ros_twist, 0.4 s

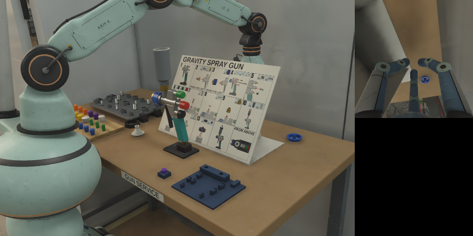R 583 -235 904, -1 1 -100, 67 -74 -1, 22, tips 0 -19 147, 16 10 146, -16 10 147. Base. Camera -367 -908 1268, 62 70 -35, 73 -68 -7

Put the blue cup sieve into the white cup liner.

twist: {linear: {x: 0.009, y: -0.021, z: -0.062}, angular: {x: 0.01, y: -0.01, z: 0.01}}
gripper: {position: 0.022}
thumb: {thumb_x: 0.000, thumb_y: 0.000, thumb_z: 0.000}
index: {index_x: 0.000, index_y: 0.000, index_z: 0.000}
middle: {middle_x: 0.000, middle_y: 0.000, middle_z: 0.000}
cmd_vel: {linear: {x: 0.000, y: 0.000}, angular: {z: 0.000}}
